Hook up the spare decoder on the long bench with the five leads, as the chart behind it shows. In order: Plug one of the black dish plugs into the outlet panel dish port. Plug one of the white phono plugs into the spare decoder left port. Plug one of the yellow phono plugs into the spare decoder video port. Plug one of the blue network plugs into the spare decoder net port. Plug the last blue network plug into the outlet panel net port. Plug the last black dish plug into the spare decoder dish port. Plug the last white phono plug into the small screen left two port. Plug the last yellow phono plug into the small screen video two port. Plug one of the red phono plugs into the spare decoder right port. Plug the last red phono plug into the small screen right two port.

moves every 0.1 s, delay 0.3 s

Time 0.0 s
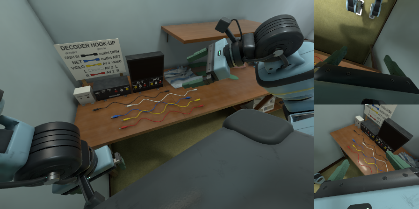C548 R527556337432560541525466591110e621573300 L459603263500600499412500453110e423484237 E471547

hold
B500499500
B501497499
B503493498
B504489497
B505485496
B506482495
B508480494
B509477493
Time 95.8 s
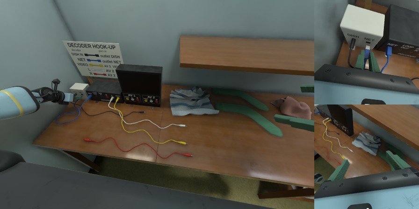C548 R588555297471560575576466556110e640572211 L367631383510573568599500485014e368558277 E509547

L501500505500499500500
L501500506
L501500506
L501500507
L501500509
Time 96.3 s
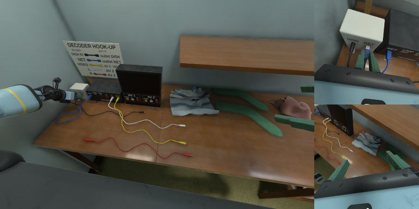C548 R588555297471560575576466556110e640572211 L368631386510572568599500486014e370559279 E509547

L501500509
L501500511
L502500512
L502500512
L502500513
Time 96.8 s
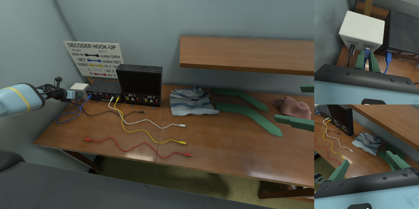C547 R588555297471560575576466556110e640572211 L368631389510573568599500486014e372560282 E509547

L502500515
L500502502500500500500
L500501502502500500500
hold
hold
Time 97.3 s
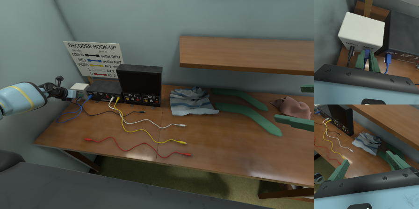C547 R588555297471560575576466556110e640573212 L368631390510574567599500486014e374561284 E509547

hold
hold
L501500502502499500500
L501500500
L501500499
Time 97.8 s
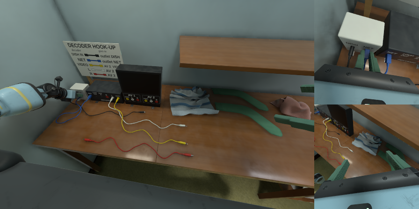C548 R588555297471560575576466556110e640572211 L368631389510573567599500486014e372561282 E509547

hold
hold
L501500500500501500518
hold
L500500499
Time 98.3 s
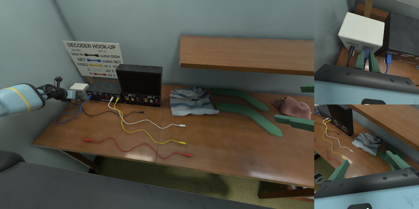C548 R588555297471560575576466556110e640572210 L368631389509572569599500487014e372560281 E509547

hold
L499498499
L499489494
L499478487
L503473475500501500500
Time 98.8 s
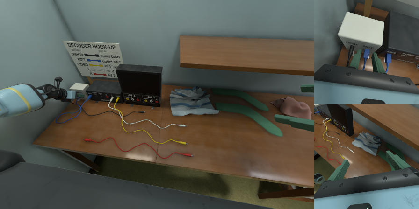C548 R588555297471560575576466556110e640572211 L368631389510572569599500486032e372560281 E509547

L512475466499504500500
L531485470500509499500
L549495480500513499500
L557502488500514500500
L558503491500514500500
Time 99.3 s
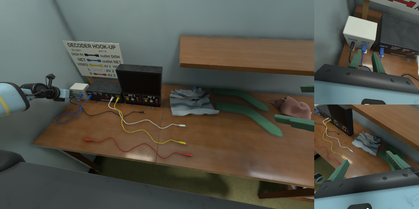C548 R588555297471560575576466556110e640572211 L370620379511572568599500484032e363552270 E509547

L559504492500515499500e505498510
L558504492500515499500
L558504493500515500500
L558505492500514500500
L559503492500514499500
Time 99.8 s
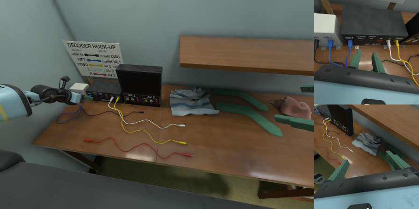C548 R588555297471560575576466556110e640572211 L399620371529572564591500459032e362551268 E509547

L558503492500514499500e514500521
L558504492500514499500
L558504492501515500500
L557505491501515500500
L557505491500514499500e523504525
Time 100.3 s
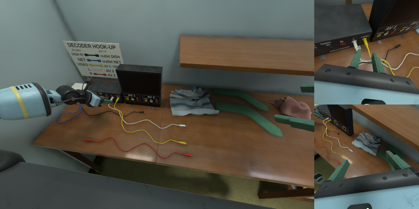C548 R588555297471560575576466556110e640572211 L430622366545571554577499436032e368552277 E509547

L556509492500513499500e526505525
L553513494500513500500e529509525
L542518497500510500500
L529523498500506500500
L516521500
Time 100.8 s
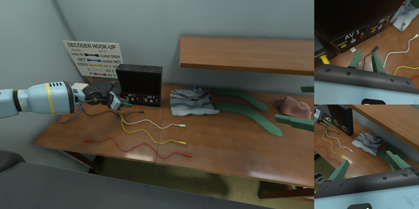C548 R588555297471560575576466556110e640572211 L462625361558570541558499418032e380554290 E509547

L507516501
L502509502
hold
hold
hold
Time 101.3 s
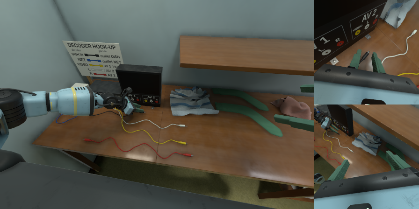C548 R588555297471560575576466556110e640572211 L476636361562570534549499413032e390561297 E509547

hold
hold
L499500500500501500500
hold
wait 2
L500501500500499500497
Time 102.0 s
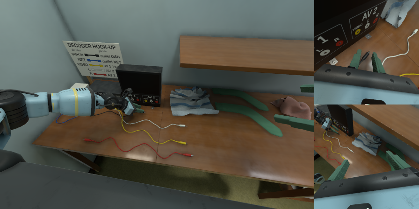C548 R588555297471560575576466556110e640573211 L476636361562570534548499413032e390562297 E509547

L501503501
L502504501501499500500
L502505501
L502505502
L501505502
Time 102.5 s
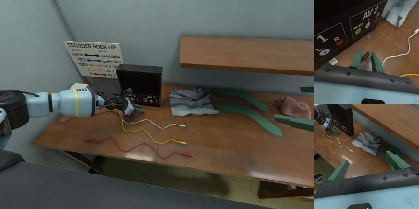C548 R588555297471560575576466556110e640573211 L476637361562570535549500413029e391562298 E509547

L501505501500499500500
L501505501
L500505500
L500505500
L500505500
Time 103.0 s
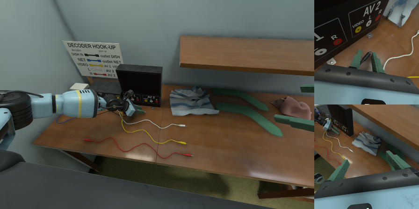C548 R588555297471560575576466556110e640573211 L477640362562570536550500414029e392563298 E509547

L500505500
L500506500
L500505500
L500500500
hold
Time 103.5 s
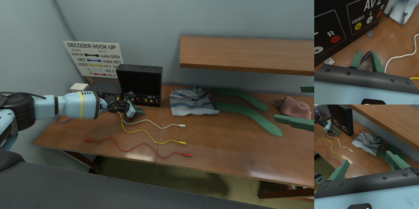C548 R588555297471560575576466556110e640573211 L477643362562570536550500414029e393565298 E509547

hold
hold
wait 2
L500500500500500500471
L499500500
hold
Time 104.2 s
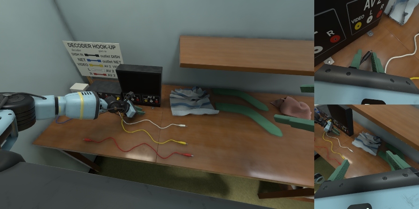C548 R588555297471560575576466556110e640573211 L477643362562570536550500414029e393565298 E509547

hold
L500500500
L498491501500498500500
L495481502500496500500
L486470503500492500500
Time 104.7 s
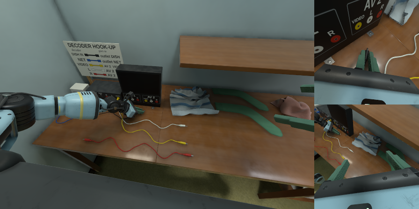C548 R588555297471560575576466556110e640573211 L477643362562570536550500414011e393565298 E509547

L474466503500487500500
L460472504500484500500
L450485505500484500500
L444494505500484500500
L443498505500484500500e475499474
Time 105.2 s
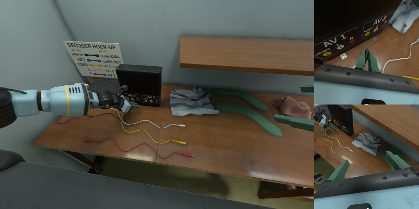C548 R588555297471560575576466556110e640573211 L468629363555570545563501422011e386557295 E509547

L444499505500484500500e479498476
L444499505500484500500e481499477
L443500504500484500500e483499478
L443500504500484500500
L443500507500483500500
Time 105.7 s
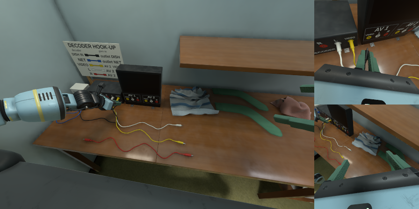C548 R588555297471560575576466556110e640573211 L438627366539570560583500445011e372557282 E509547

L445502509500483500500
L458506514500485500500
L474509519500487500500
L488509519500490501500
L497508515500494501500e510503515
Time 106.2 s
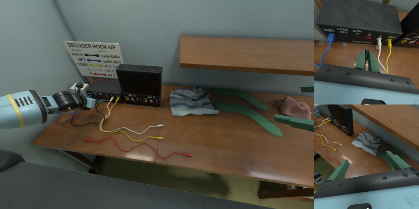C548 R588555297471560575576466556110e640573211 L408627370520570569596500473011e364557271 E509547

L500505509
hold
hold
hold
hold
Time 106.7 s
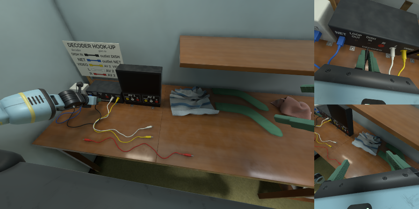C548 R588555297471560575576466556110e640572210 L403631378511570571599500485011e368559276 E509547

hold
L501500500
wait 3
L501500501
L501500503500499500500
L501499505
L501499505500499500500
L501499505500499499500
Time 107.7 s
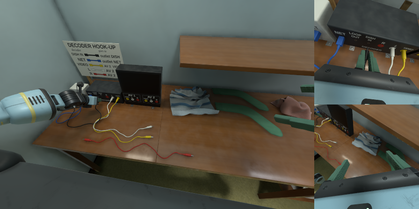C548 R588555297471560575576466556110e640572211 L404631378511570571599500485011e368559277 E509547

L501499505
L501499505
L501499506
L501500506
L501500506
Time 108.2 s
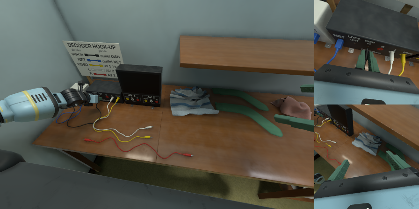C548 R588555297471560575576466556110e640572211 L404631381510570571599499487011e370559278 E509547

L501500507
L501500508
L502500509
L502500510
L502500512
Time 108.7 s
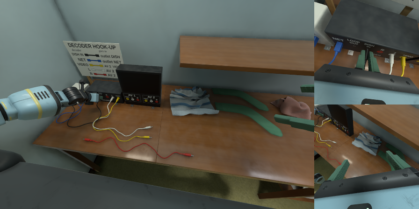C547 R588555297471560575576466556110e640572211 L405630383510571570599499487011e371559281 E509547

L502500512
L500501501501500500500
hold
hold
hold
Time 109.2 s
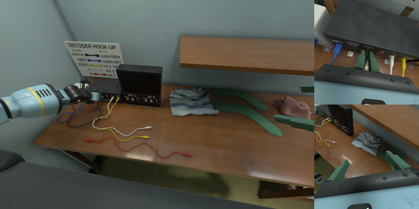C547 R588555297471560575576466556110e640572211 L405631385510571569599500487011e372559283 E509547

hold
hold
L501500500501500500500
L500500498
hold
hold
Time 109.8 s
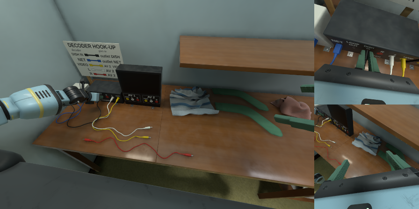C548 R588555297471560575576466556110e640572211 L405630384510571570599500487011e372560281 E509547

L500500498500500500521
hold
hold
hold
L500499499
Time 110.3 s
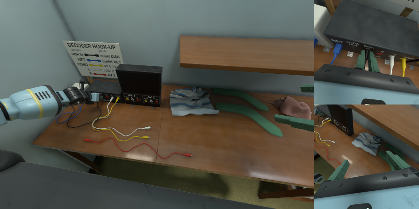C548 R588555297471560575576466556110e640572210 L405631384510570571599500487018e371560281 E509547

L500491495
L499481489
L497476481
L496476474
L496481475
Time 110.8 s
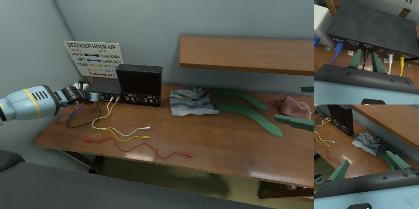C548 R588555297471560575576466556110e640572210 L405628382510570571599500487032e370559279 E509547

L497487480
L499494489
L500498496
hold
hold
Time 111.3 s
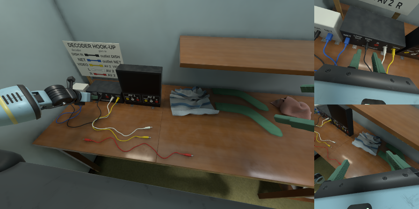C548 R588555297471560575576466556110e640572211 L403618370509570571599500487032e362555268 E509547

hold
B499497500
B497491500
B495484500
B493477500
B492472500
B491469500
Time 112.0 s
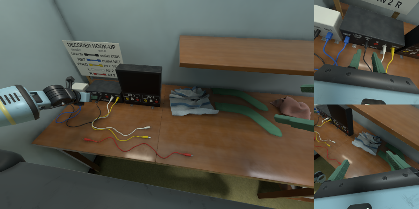C548 R588555297472560575576466556110e641572210 L403618370510570571599500487032e363554267 E509547

B490467500
B489466501
B489466501
B490468500
B492471500
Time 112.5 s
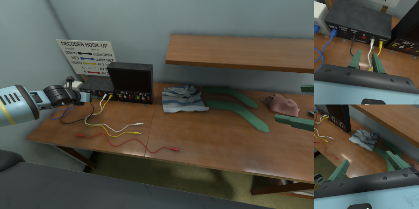C548 R588555297471560575576466556110e640572210 L403618370510570571599500487032e362554267 E509547

L499501501 B493475500
B494481500
B496487500
B498493500
hold
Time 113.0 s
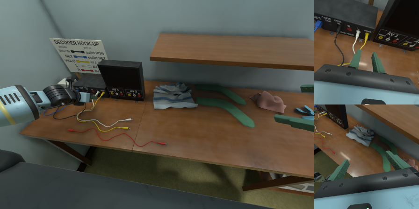C548 R588555297471560575576466556110e640572211 L403617370509570571599500487032e361554267 E509547

hold
hold
hold
hold
hold
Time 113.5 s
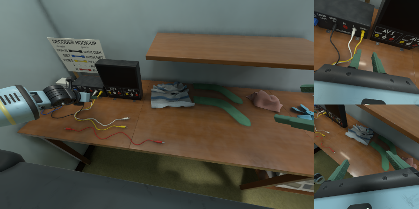C548 R588555297471560575576466556110e640572210 L403618370510570571599500487032e362554267 E509547

hold
L501500500500501500500
L506501498500504500500
L511502495500509500500
L517503492500514500500
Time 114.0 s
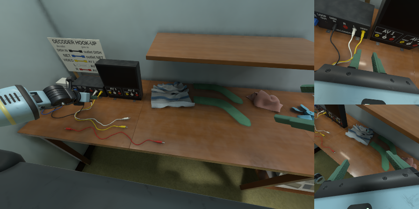C548 R588555297471560575576466556110e640572211 L403617370510570571599500487032e362554267 E509547

L521503491500517500500
L523504490499518501500
L524504489499519501500
L524504489500519500500
L523505489500519500500
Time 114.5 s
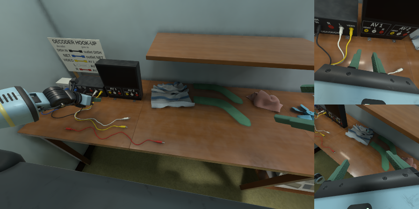C548 R588555297471560575576466556110e640572211 L411619366525570567594500465032e361554267 E509547

L523504489499519500500
L523504489499519500500
L523504489500519500500
L523505488500519500500
L524505488500519500500
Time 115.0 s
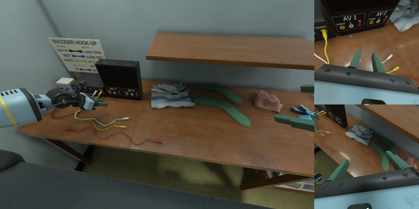C548 R588555297471560575576466556110e640572211 L424621360546571554576500435032e362554268 E509547

L523506488500519501500
L523507488500519501500
L523508488499519500500e510506514
L523510487499519500500e511506515
L523512488500519500500
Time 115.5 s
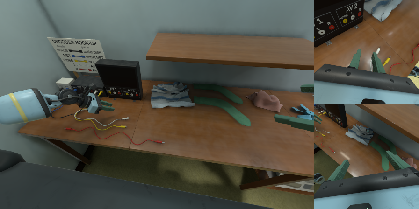C548 R588555297471560575576466556110e640572211 L436624354561571534548501412032e365558272 E509547

L521518490500515500500
L517520493500511500500
L511519497500506501500
L506516500
L502509500500500500500
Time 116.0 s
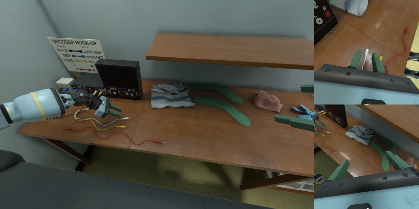C548 R588555297471560575576466556110e640572211 L448631348569571513518500402032e371562280 E509547

hold
hold
L500501500
L500501500500500500491
L501502501
L502503501
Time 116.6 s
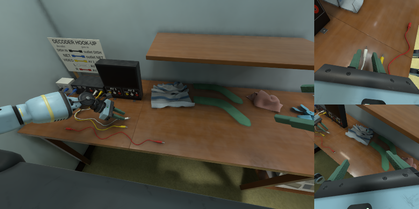C548 R588555297471560575576466556110e640572211 L450636347569572510515500401032e374566282 E509547

L504504501
L504504501500499501500
L503505501
L503504501
L502505501
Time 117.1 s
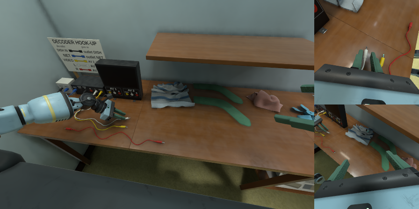C548 R588555297471560575576466556110e640572211 L451638347569572510515500401023e375567283 E509547

L501505501
L500506500
L500505500
L500505500
L500506500
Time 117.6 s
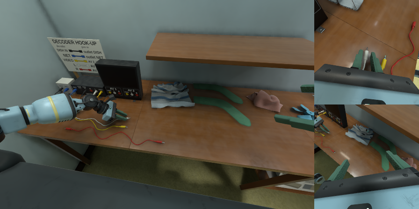C548 R588555297471560575576466556110e640572211 L452640348568572511515500401023e376568284 E509547

L500506500
L500500500
hold
hold
hold
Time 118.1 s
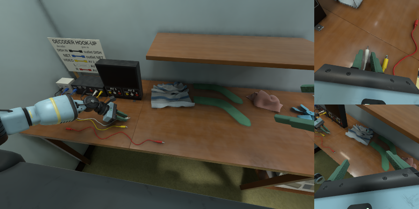C548 R588555297471560575576466556110e640572211 L452643348569572511516500401023e377569284 E509547

hold
hold
L500500500500500500477
hold
hold
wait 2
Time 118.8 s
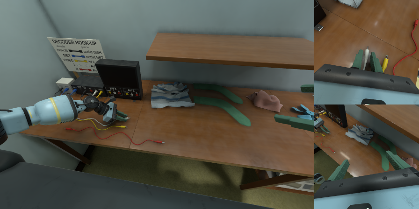C548 R588555297471560575576466556110e640572211 L452643348568572511516500401021e377569284 E509547

L500492501500497500500
L501482504500494500500
L501475508500490500500
L501473511500486500500
L501477513500483500500
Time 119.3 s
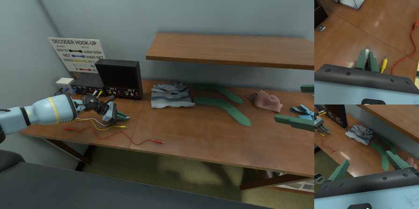C548 R588555297471560575576466556110e640572210 L453640348568572513519500402011e376568284 E509547

L501484514500482500500
L502490514500482500500
L502492515500482500500
L501494515500482500500e505486508
L501496514500482500500e506489508
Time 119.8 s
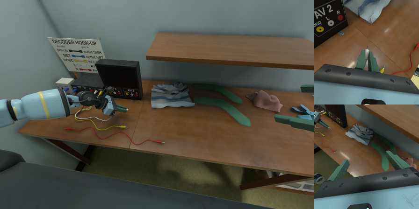C548 R588555297471560575576466556110e640572211 L453629355561572531545500411011e373560283 E509547

L501497514500482500500e506497507
L501498514500481499500e506505505
L501500514500481499500
L500500514500481500500
L500501514500482500500
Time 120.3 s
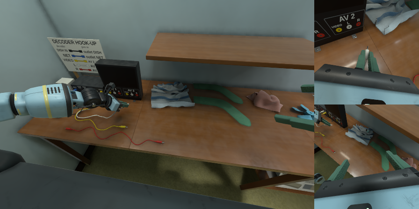C548 R588555297471560575576466556110e640572211 L454626362548572550572500430011e376555287 E509547

L500500516500482500500
L500502516500481500500
L500503516501481500500
L501505516501484500500e517507513
L501507515500487500500e517505512
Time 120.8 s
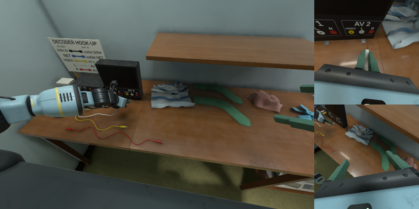C548 R588555297471560575576466556110e640573211 L454627371529572563591499459011e381561290 E509547

L501507513500490500500
L501506511500493500500
L500506506
L500502502500499500500
hold
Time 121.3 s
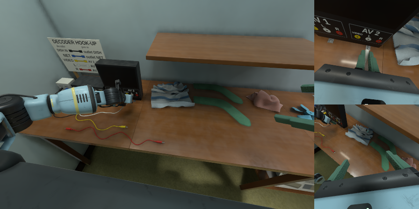C548 R588555297471560575576466556110e640572211 L455630378512572568599499483011e390566296 E509547

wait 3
L500500501
L500499503
L501499505
L501499505
L502500505
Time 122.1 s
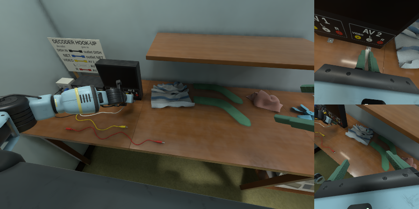C548 R588555297471560575576466556110e640572211 L455631380511572568599499485011e391567297 E509547

L501500505
L501500505
L500499505500499501500
L501499505
L501500505
